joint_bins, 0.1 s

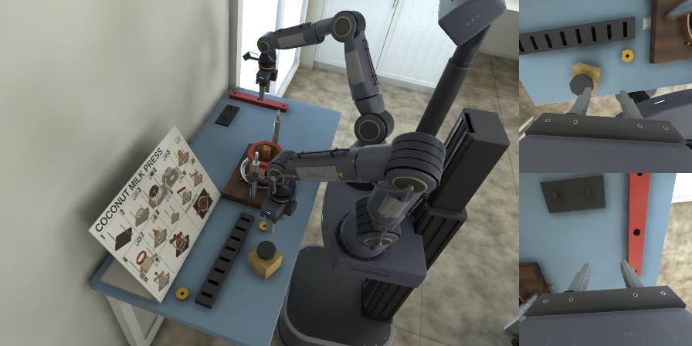R joints 23 30 -3 80 -19 63 -10, 479 -451 116, 0 0 -100, -14 -99 0, 56. L joints 7 4 16 126 -26 56 2, 324 214 145, 0 0 -100, -37 -93 0, 52. Torso joints 477. Base. Camera 303 865 1005, 9 -69 -72, -98 -19 7

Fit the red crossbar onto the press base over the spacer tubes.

135 140 128 113 130 129 120 136 128 128 128 128 128 128 128 121 128 128 128 128
